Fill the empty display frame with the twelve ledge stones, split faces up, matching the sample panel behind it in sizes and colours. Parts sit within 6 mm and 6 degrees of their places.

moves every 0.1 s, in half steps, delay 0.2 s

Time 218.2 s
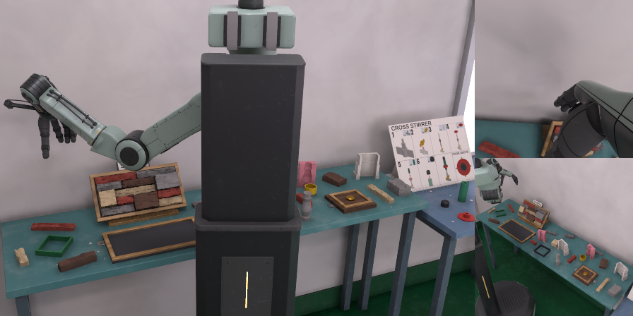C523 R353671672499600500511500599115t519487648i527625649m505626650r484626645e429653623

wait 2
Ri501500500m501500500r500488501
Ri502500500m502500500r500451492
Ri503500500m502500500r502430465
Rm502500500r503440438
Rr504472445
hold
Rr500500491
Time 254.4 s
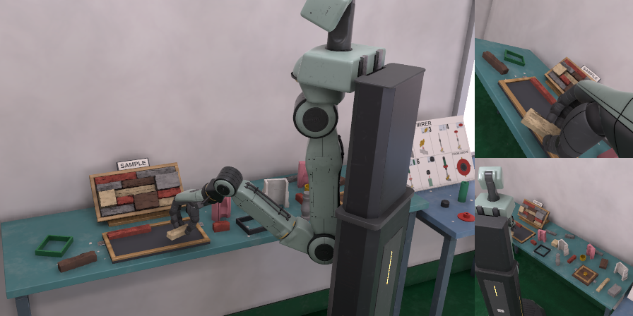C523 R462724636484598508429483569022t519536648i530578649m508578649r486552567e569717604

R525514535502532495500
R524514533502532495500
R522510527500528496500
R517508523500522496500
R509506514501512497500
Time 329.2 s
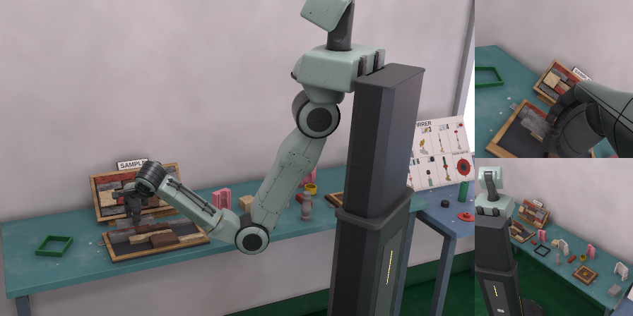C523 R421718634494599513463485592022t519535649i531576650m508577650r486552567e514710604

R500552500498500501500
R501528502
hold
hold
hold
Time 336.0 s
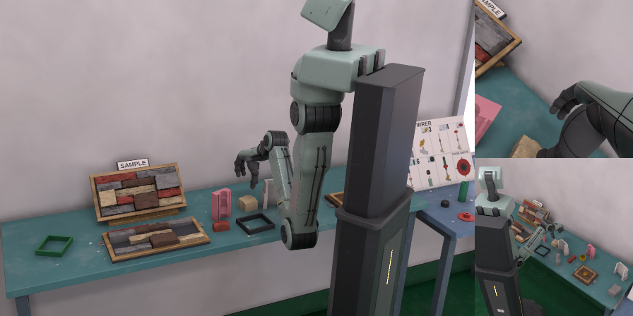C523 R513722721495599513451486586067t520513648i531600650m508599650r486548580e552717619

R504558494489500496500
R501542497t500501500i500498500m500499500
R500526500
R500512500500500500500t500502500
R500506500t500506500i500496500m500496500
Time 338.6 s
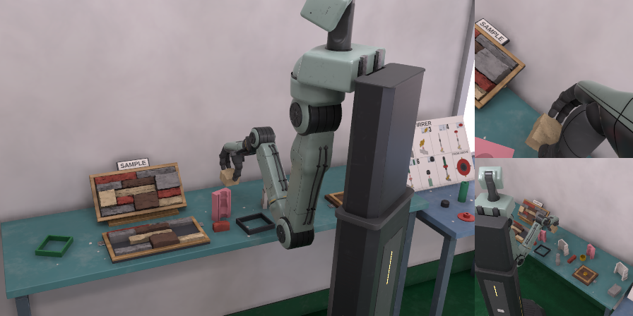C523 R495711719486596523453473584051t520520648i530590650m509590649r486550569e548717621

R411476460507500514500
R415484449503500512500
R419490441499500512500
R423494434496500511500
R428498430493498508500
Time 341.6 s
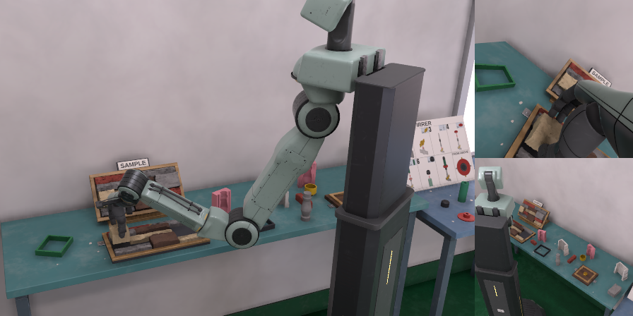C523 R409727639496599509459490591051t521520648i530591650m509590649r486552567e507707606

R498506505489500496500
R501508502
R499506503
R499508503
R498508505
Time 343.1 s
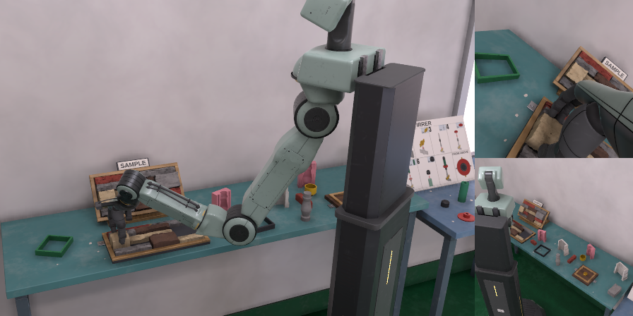C523 R408734642499600500459500591051t520520648i530591650m509590649r486552567e506706610

hold
R500500500t501520497i500490499m500491498
Rt501508499i500496499m500496499
R500500500t500499500i499500500m499500500
R500500500i500501500m500501500
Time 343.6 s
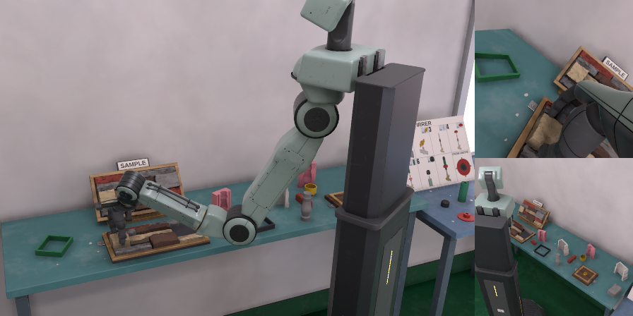C523 R408735642500600500459500591051t520520649i531591650m508591650r486552567e506706610

Ri500501500
Rt500500499i500501500m500501500
R500498500t500499500i500502500m500502500
R502476499501500502500t500496500i500504500m500505500r500499502
R505448502503500505500r500497507
R519428509503504512500t500498500r500497508
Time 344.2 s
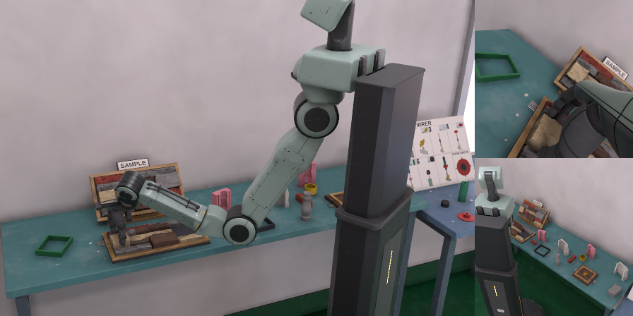C523 R408735642499600500459500591057t520517648i530593650m508593650r486552567e506706610

R539422517503510516500r500498508
R562434528504514518500t500501500r500499506
R580456538506520517500
R591472544505524515500r500500502
R595482546504524514500
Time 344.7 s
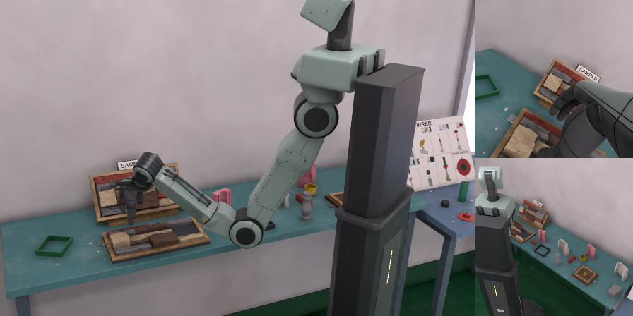C523 R418716646485599504468491594062t520515649i530596650m508597650r486548578e511708610

R595488548504524514500r500500501
R595490548503526512500
R595490546503526507500
R595494546503526505500
R594496549504526503500
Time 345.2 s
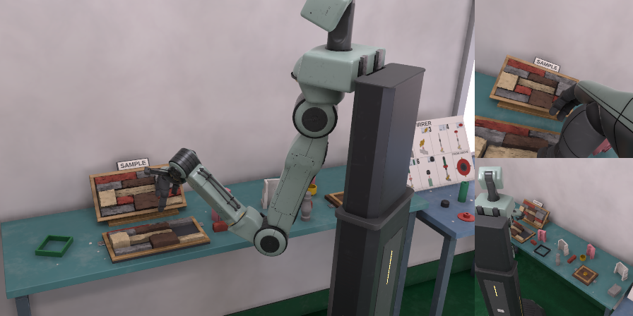C523 R444711659474596512492485599062t520515649i530596650m508597650r486548580e530715610

R593498547503526501500
R593500547502526499500
R594500549500526500500
R594500549499526498500
R593502547501526497500
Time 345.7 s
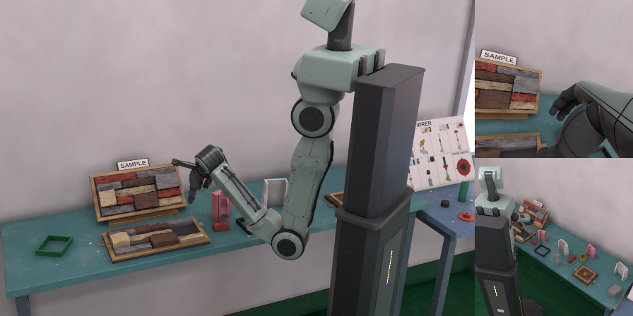C523 R469710673475595520516484597062t520515649i530596650m508597650r486548580e544718609

R591502548501526497500
R593502547501526497500
R593500547503526496500
R593502547502526495500
R593500547501526497500
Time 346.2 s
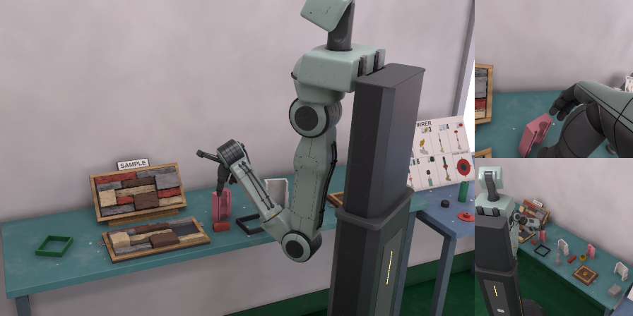C523 R495710686480595525538484591062t520515649i530596650m508597650r486548580e552718607

R593500547501526497500
R593502547501526497500
R594502549503526496500
R594502549500526496500
R591500548498526496500
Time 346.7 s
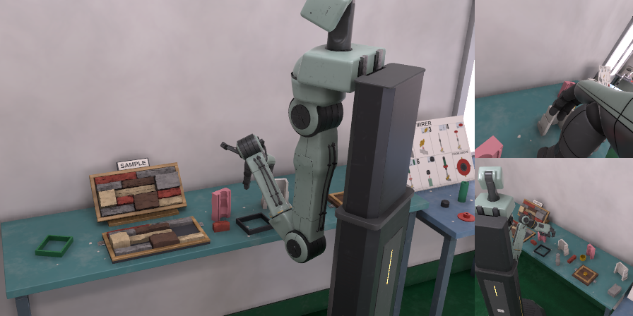C523 R521710699488595529558483580062t520515649i530596650m508597650r486548580e555718606

R592500550496526497500
R594500549496526497500
R594502549495526498500
R594502549492526497500
R593500552488526499500
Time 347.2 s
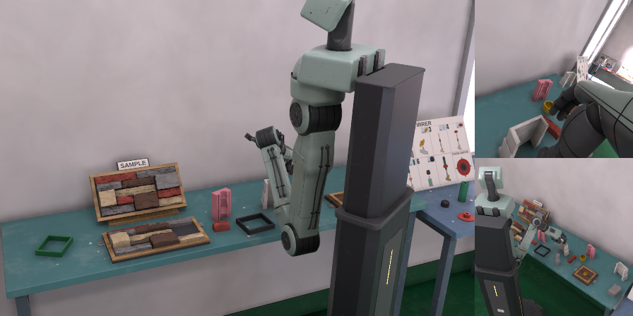C523 R547710712496596527575485564062t520515649i530596650m508597650r486548580e552718613

R593502553487526500500
R593510552487526500500
R588518547487524500500
R570534536490518498500
R544546524495512498500
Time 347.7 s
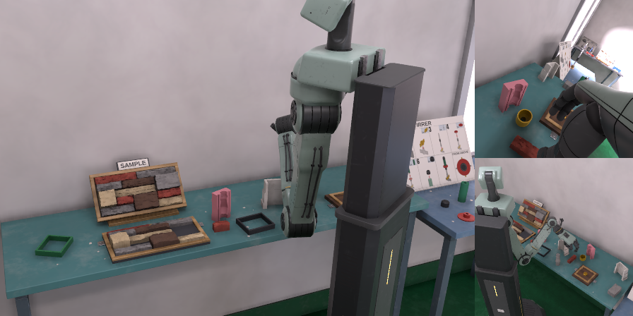C523 R572712726500599516588493546062t520515649i530596650m508597650r486548580e552715632

R520536510
R508516503
R502504499
hold
Rt500501500i500499500m500499500
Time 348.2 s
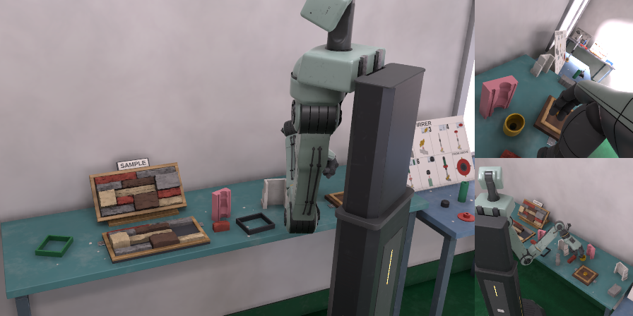C523 R581719730501599512592494540062t520515649i530596650m508597650r486548580e554714636

R496504502498500501500t500505500i500496500m500495500
R493508499t500508500i500492500m500492500
R491508500497500499500t500510500i500490500m500490500
R489510501496500500500t500504500i500495500m500495500
R489510501t500503500i500496500m500496500
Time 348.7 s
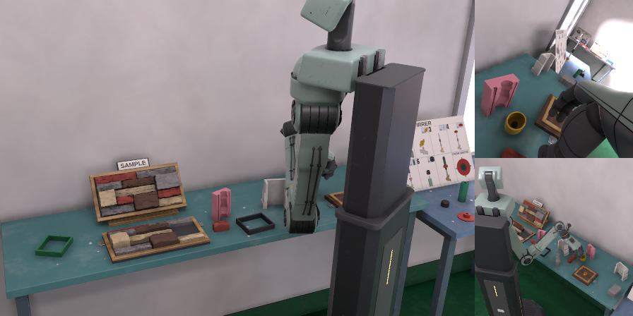C523 R580720730501599511592494540051t520521649i530591650m508591650r486548580e554714636

R490510498498500501500t500499500i500499500m500499500
R490510498496500502500t500506499i500496499m500496499r500500499
R490512498496500500500t500501500i500499500m500499500r500501500
R478528499494500501500t500504500i500498500m500498500
R464548499489498501500t500499500i500501500m500501500r500500501
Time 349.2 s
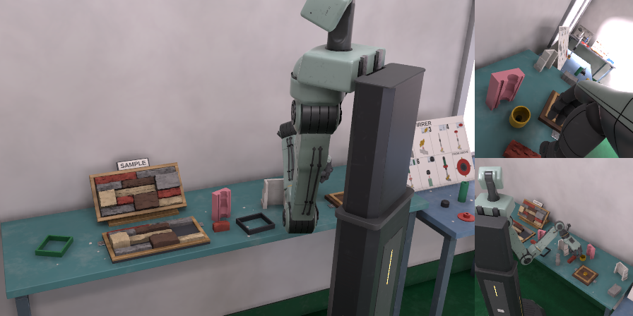C523 R577723729501600508592496540038t520527648i530584649m508585649r486548579e553714636

R468556497489498501500i500501500
R479554499494500501500t500499500
R490546498496500502500
R497534499
R500520500t500502500r500500499
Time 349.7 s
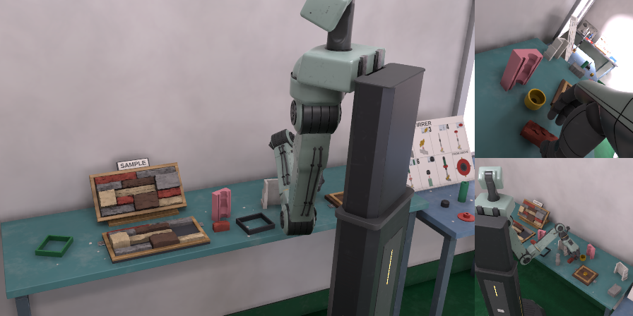C523 R570736729501600500591500541039t520527648i530585650m508585649r486548580e552714635

R500512500t500508499i500497499m500497499r500500497
R500506500t500502500i500498500m500498500r500500499
Rt500503500i500496500m500496500r500500501
Rt500497501m500497501
R500500500i500496500m500496500
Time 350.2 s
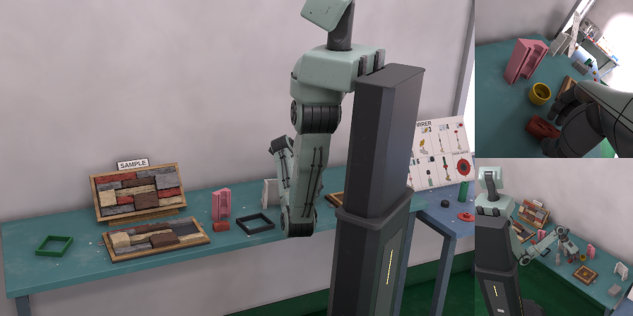C523 R570741729500600500591500541033t520531648i530583649m508583649r486548579e552715633

Ri500496500m500496500
Ri500496500m500495500
Ri500496500m500496500
Ri500496500m500496500
Ri500496500m500495500
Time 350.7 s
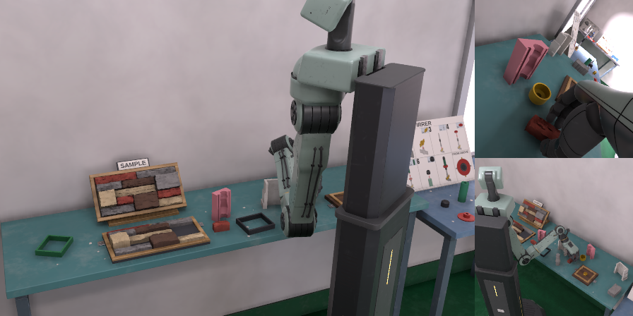C523 R570741729500600500591500541029t520529649i530577650m508577650r486548580e552715633

Ri500496500
R500500500i500496500m500495500
Rt500504500i500501500m500499500
Rt501513498i500498499m500497498r500500498
Rt501521495i499494498m500494497r500500496
Rt502525493i498489496m500489495
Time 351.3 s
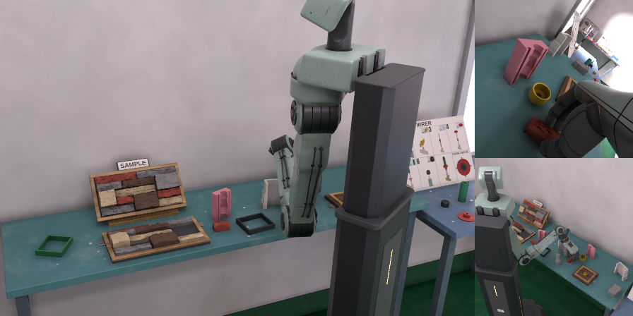C523 R570741729500600500591500541025t520527649i531572650m508571650r486548580e552715633

Rr500500496
Rt501524494i498487496m499487495r500500497
Rt501524493r500500497
Rr500501497
R500498500
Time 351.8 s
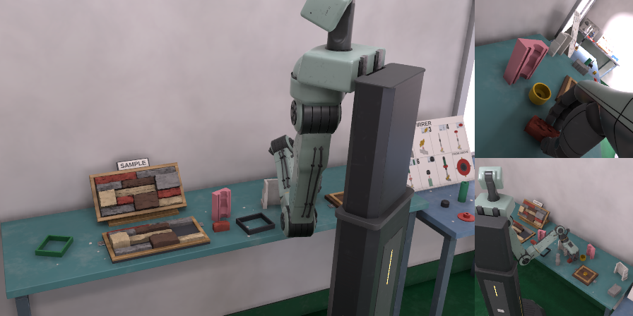C523 R570741729500600500591500541022t520531649i530573650m509572650r486549575e552715633

R502482499504500500500r500501497
R499462498508500498500
R498436496510500498500t502524493r500501497
R496416495514498498500
R488404493517494499500
